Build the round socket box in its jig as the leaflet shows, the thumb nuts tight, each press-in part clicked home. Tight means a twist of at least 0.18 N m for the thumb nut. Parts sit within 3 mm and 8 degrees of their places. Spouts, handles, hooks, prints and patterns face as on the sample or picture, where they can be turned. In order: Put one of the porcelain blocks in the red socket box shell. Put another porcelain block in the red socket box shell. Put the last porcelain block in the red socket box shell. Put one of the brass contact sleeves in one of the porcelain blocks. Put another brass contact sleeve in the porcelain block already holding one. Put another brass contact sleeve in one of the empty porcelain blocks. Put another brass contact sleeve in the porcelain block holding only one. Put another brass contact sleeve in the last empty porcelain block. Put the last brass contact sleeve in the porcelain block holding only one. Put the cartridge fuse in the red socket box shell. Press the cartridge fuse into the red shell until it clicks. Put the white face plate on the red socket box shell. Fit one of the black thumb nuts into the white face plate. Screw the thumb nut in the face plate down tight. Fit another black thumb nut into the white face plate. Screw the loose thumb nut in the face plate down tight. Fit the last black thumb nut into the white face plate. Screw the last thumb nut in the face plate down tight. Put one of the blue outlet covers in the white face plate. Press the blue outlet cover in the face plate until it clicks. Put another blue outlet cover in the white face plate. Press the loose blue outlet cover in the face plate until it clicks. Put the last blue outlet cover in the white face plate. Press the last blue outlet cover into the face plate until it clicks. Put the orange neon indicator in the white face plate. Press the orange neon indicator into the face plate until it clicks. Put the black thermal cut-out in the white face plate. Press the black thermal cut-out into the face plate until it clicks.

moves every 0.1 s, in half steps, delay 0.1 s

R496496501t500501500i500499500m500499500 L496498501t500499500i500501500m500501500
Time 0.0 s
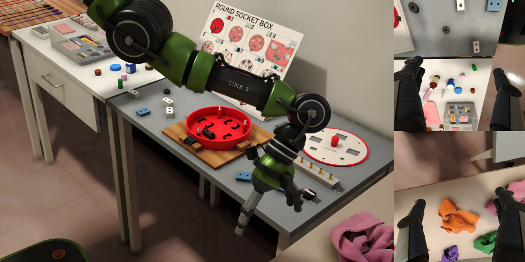C534 R532668429500600500584500555126t500425646i512574647m488574647e468579459 L451667639500600500416500445126t500575645i512426647m488426647e398581604

R496502518501496498500t500509500i500491500m500491500 L484508505501498498500t500491500i500509500m500509500
R498512546499492496500t500512500i500488500m500488500 L463526515502498494500t500488500i500512500m500512500
R497522575500486494500t500511500i500489500m500489500 L442544523505496491500t500489500i500511500m500511500
R493526592501482492500t500510499i500490499m500490499 L428554527506496489500t500489500i500511500m500511500
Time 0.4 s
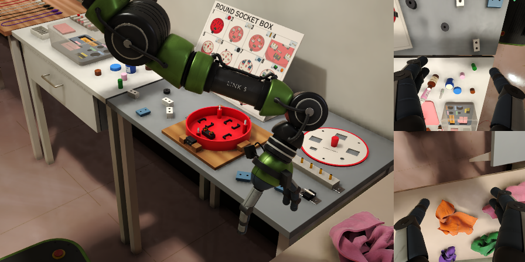C534 R532669433501600500582499558112t500435646i512563647m488563647e467581460 L448670641502600501417502444112t500565646i512436647m488436647e395582604

R488528601501480492500t500511500i500489500m500489500 L418556526506494489500t500489500i500511500m500511500
R482528608502478492500t500511500i500489500m500489500 L410556524508494488500t500489500i500511500m500511500
R472528613502478492500t500512500i500488500m500488500 L402554517508494488500t500489500i500511500m500511500
R462528616502478494500t500511500i500489500m500489500 L394552510508494490500t500489500i500511500m500511500
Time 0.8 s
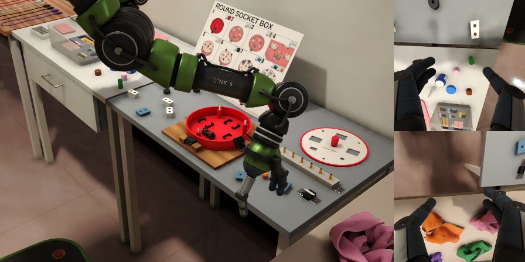C534 R531675452506600501574495568087t500448646i512551647m488551647e460589469 L433680646509599505419510442087t500553646i512449647m488449647e382592601

R452526615502478494500t500511500i500489500m500489500 L388548502507494492500t500489500i500511500m500511500
R443522612503478497500t500511500i500488500m500488500 L384544494507494492500t500489500i500511500m500511500
R432518606505478497500t500512500i500488500m500488500 L381538485506494494500t500489500i500512500m500512500
R425514602504478499500t500512500i500488500m500488500 L380532476506494496500t500488500i500512500m500512500
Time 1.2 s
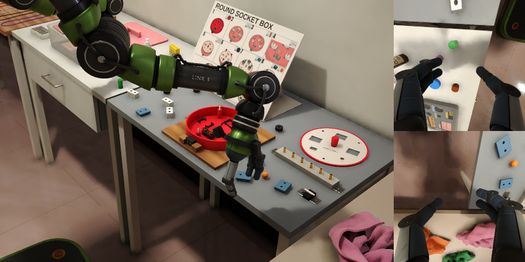C534 R522679473508600503563492577059t500461646i512537647m488537647e448597478 L414689646514599509423517439061t500539646i512461647m488461647e366601593

R417512593504480501500t500512500i500488500m500488500 L381524466506496496500t500488500i500512500m500512500
R415508582501482503500t500513500i500487500m500487500 L385516459505496497500t500495499i500504499m500504499
R414506571501482504500t500513500i500487500m500487500 L390510452504494499500t500485495i500512497m500512497
R415502561501484504500t500506499i500496499m500496499 L396504445502494501500t500497499i500502499m500502499
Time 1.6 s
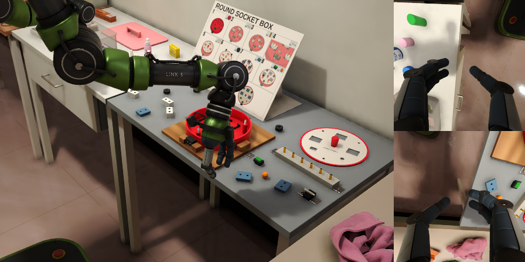C534 R508681490507600505553492584030t500476646i512523647m488523647e433603482 L392693641517598513425521437038t500528645i512473646m488473646e351607579

R420500552501486504500t500515494i500488496m500488496 L405498442500494500500t500487497i500510498m500510498
R426498541501488504500t500505498i500496499m500496499 L413494443500494500500t500503502i500500501m500500501
R445498528501490504500t500514495i500488497m500488497 L424492444t500493498i500506499m500506499
R468498513t500496503i500502502m500502502 L431490446499496502500t500506502i500497501m500497501
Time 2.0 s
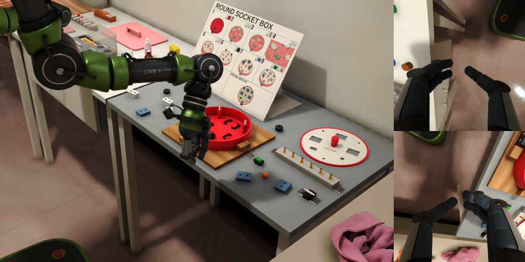C534 R493682499504600505546493589009t500488643i512514645m488514645e421606482 L375693631516598514427521435023t500520644i512479645m488479645e340608564

Rt500504499i500496499m500496499 L450490459i500497501m500497501
R498500499502500501500t500492503i500505502m500505502
hold
hold
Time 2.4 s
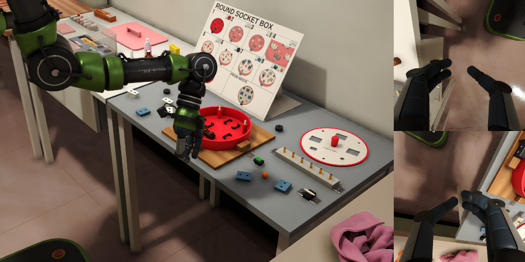C534 R491682500503600506544493589008t500488644i512513646m488513646e419606482 L367692624516598514428521434029t500524645i512477646m488477646e336607555

L498500499
Rt500499501
hold
hold
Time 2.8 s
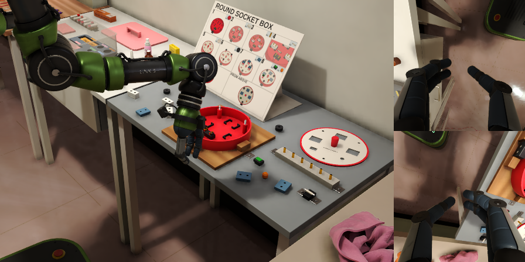C534 R491682500503600506544493589015t500483645i512515646m488515646e419606482 L367692624515598513428520434030t500524645i512477646m488477646e336607554

R497498497 L497498497
hold
hold
R498498499
hold
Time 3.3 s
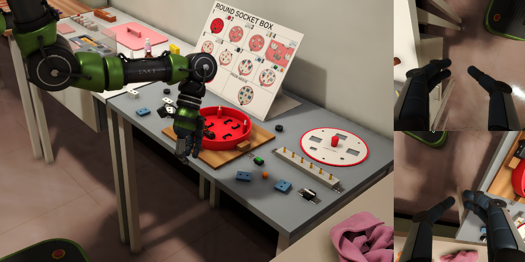C534 R491681500503600506544493589015t500483646i512515646m488515646e418606482 L367692624515598513428520434030t500524645i512477646m488477646e336607554

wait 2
B505496501
B513490502
B522483504
B529477506
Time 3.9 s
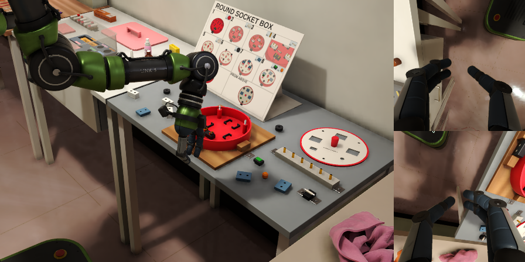C534 R493681500504600506544493589015t500483646i512515646m488515646e422606482 L369692624516598513428521433030t500524645i512477646m488477646e339607554

B536472507
B543468508
B547464509
B550462509
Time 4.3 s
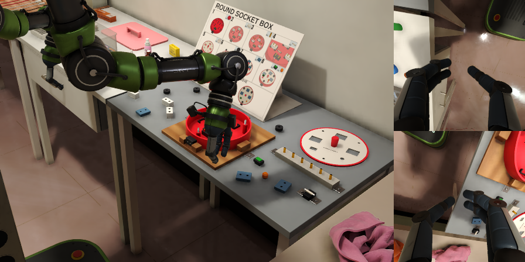C534 R513681502503600506542493590015t500483646i512515646m488515646e441606482 L386692622515598514430521432030t500524645i512477646m488477646e357607552

B552461510
B553460510
B552460510
B549462509
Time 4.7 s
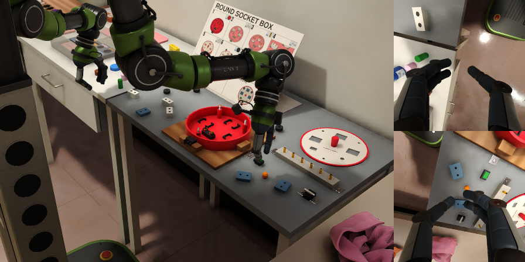C534 R542681505503600506540493592015t500483646i512515646m488515646e471606483 L412692622515598514432520430030t500524645i512477646m488477646e384607550

B546465509
B541469508
B535473506
B528478505
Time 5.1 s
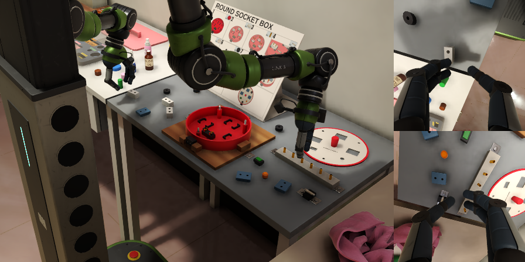C534 R569682508502600507537493593015t500483646i512515646m488515646e497606484 L435692621514598515434520428030t500524645i512477646m488477646e409607549

B520484504
B512491503
hold
hold
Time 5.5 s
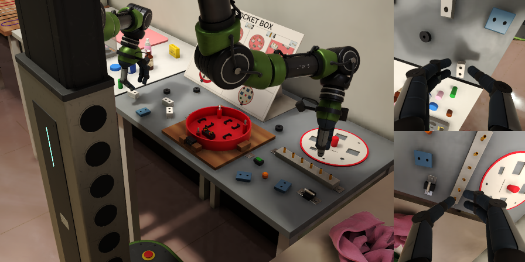C534 R581682510502600507536493593015t500483646i512515646m488515646e509607485 L446692621514598515435520427030t500524645i512477646m488477646e420607549

hold
hold
hold
hold
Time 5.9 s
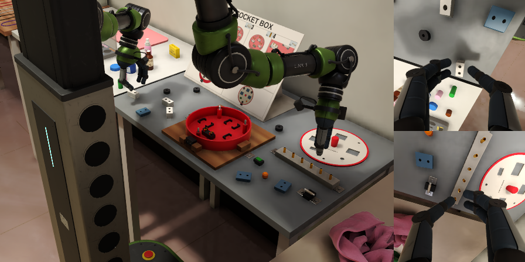C534 R579681510503600507536493593015t500483646i512515646m488515646e509606485 L444692621514598515435521427030t500524645i512477646m488477646e420607549

hold
hold
hold
hold
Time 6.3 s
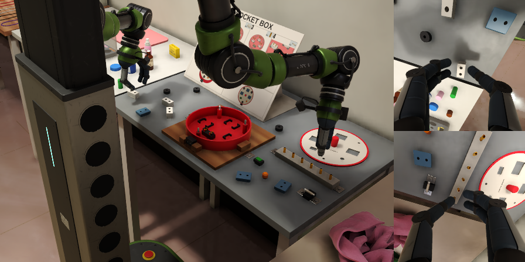C534 R581682510502600507536493593015t500483646i512515646m488515646e510606485 L445692622514598515435520427030t500524645i512477646m488477646e421607549

hold
hold
L490500511494500504500
L482504522488498511500
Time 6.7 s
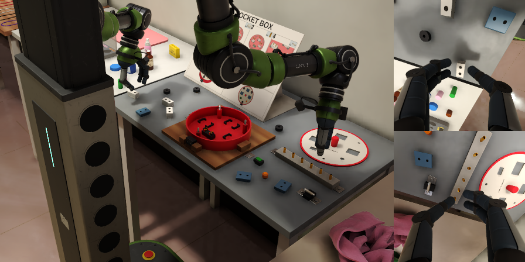C534 R580681510503600507536493593015t500483646i512515646m488515646e510606485 L445692622514598515435520427030t500524645i512477646m488477646e420607549

L476516530485498514500
L476530528485498514500
L483528520491498510500
L491518508
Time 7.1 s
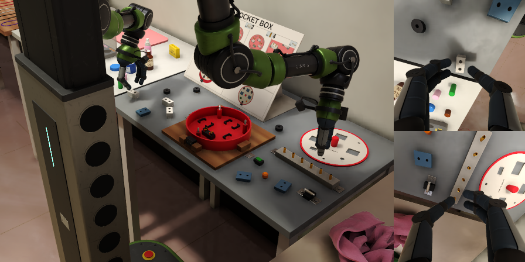C534 R580681510502600507536493593015t500483646i512515646m488515646e510606485 L442694626507600507434510425030t500524645i512477646m488477646e424608558

hold
hold
hold
hold
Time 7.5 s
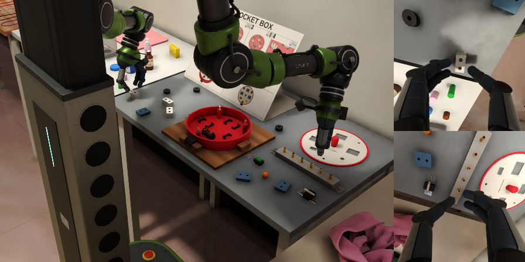C534 R580681510503600507536493593015t500483646i512515646m488515646e509606485 L440697627505600505435507425030t500524645i512477646m488477646e425608561

hold
hold
hold
L500508500
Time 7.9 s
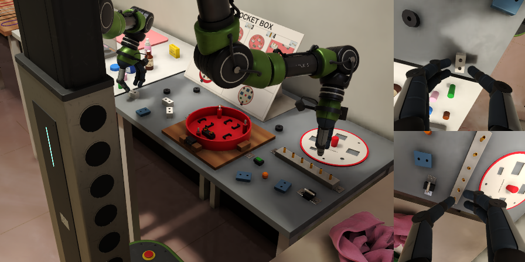C534 R580681510502600506536493593015t500483646i512515646m488515646e510606485 L441697627505600505435507425030t500524645i512477646m488477646e425608561

L500518500500498500500
L500524500
L498524499t500496500i500503500m500503500
L498518499i500504500m500504500
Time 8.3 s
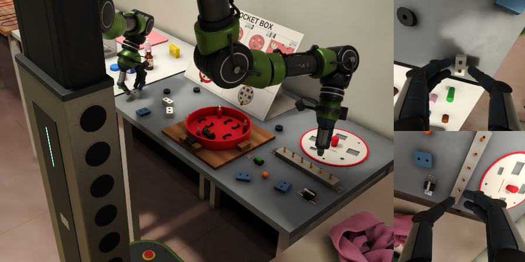C534 R580681510503600507536493593015t500483646i512515646m488515646e510606485 L441700627504600505435507424030t500524645i512477646m488477646e425608562

L498512499t500495500i500504500m500504500
Lt500496500i500504500m500504500
Lt500496500i500504500m500504500
Lt500496500i500504500m500504500
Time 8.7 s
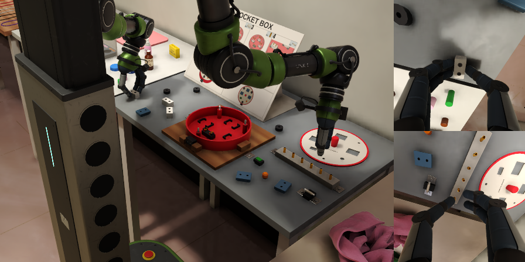C534 R580681510503600506536493593015t500483646i512515646m488515646e510606485 L441702627504600505435507424020t500519645i512481646m488481646e426608563

Lt500498500i500504500m500504500
Li500501500m500501500
Lt500495498i500503499m500503499
Lt500492497i500505498m500505498
L499498497t500491497i500506498m500506498
L499494497i500507498m500507498
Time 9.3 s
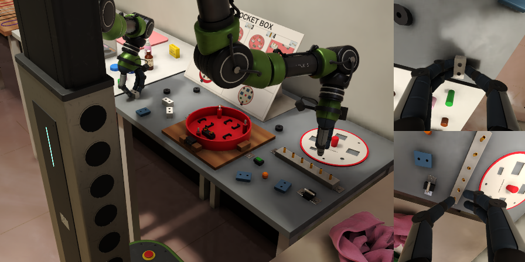C534 R580681510503600506536493593015t500483646i512515646m488515646e510606485 L441702627504600505435507424016t500517645i512483647m488483647e426608563

L503486497
L520470483504502495500
L540458467508506488500
L560450444509508484500
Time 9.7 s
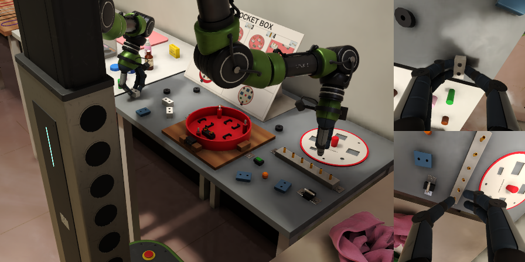C534 R580681510503600506536493593015t500483646i512515646m488515646e510606485 L442700627505600506435508424016t500516645i512484647m488484647e425608562

L573450431509508484500
L580452423509506484500
L580456421507506485500
L583458420506506489500
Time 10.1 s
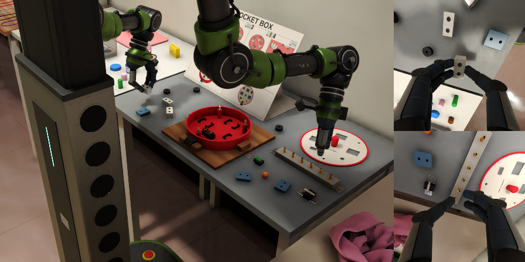C534 R580681510503600507536493593015t500483646i512515646m488515646e509606485 L454691616514598512433518428016t500516645i512484647m488484647e418607550

L583462420503506490500
L585466418502506494500
L585470418499506496500
L588476417498508499500
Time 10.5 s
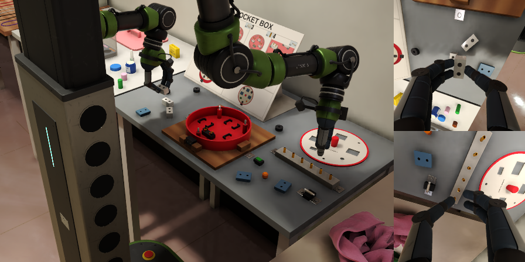C534 R580681510503600506536493593015t500483646i512515646m488515646e510606485 L470684601520597515431524431016t500516645i512484647m488484647e409605548

L590482418497508503500
L592492418494506506500
L593502421493506508500
L592522429492506510500
